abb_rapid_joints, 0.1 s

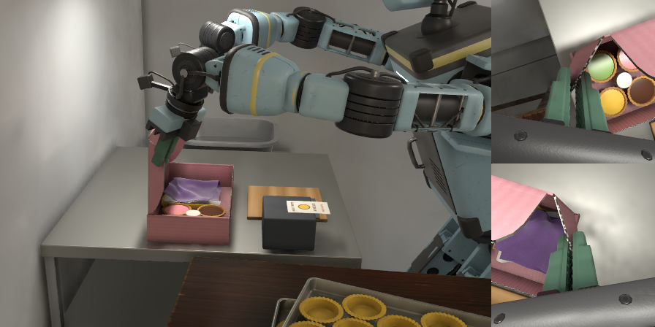R joints 129 12 -107 59 102 -63 17, 694 -56 200, 38 20 -91, 50 -87 2, 3. L joints 123 40 -94 64 97 -70 -6, 695 301 202, 37 -20 -91, -50 -86 -2, 8. Torso joints 433. Base. Camera 509 1333 580, 2 -94 -35, -100 -3 3
T_ROB_R: MoveAbsJ [128.9,12.0,-106.5,59.4,101.6,-62.7,16.7], vmax, fine, tool0;
T_ROB_R: g_MoveTo 2.6;
T_ROB_L: MoveAbsJ [123.0,39.8,-93.8,64.3,97.1,-70.3,-6.3], vmax, fine, tool0;
T_ROB_L: g_MoveTo 7.7;
Set_torso [433.4];
Set_base [0.0,0.0,0.0];

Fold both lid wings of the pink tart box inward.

T_ROB_R: MoveAbsJ [129.5,10.1,-107.3,57.7,101.3,-65.0,21.4], vmax, fine, tool0;
T_ROB_R: g_MoveTo 2.7;
T_ROB_L: MoveAbsJ [124.0,39.1,-94.8,65.2,95.3,-71.4,0.1], vmax, fine, tool0;
Set_base [0.1,-0.2,0.0];
